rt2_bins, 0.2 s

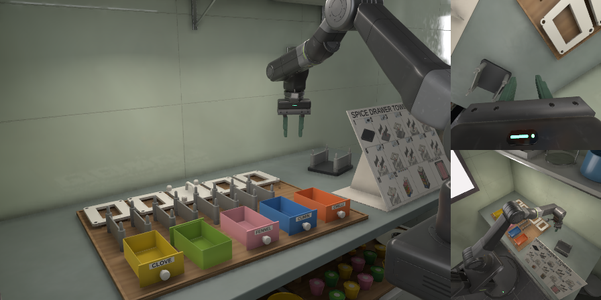R 733 -234 158, 8 -7 -99, 66 75 0, 40. Base. Camera -141 702 410, 79 -57 -24, -59 -80 -3

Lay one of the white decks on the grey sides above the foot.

0 127 151 125 131 132 157 162 128 128 128
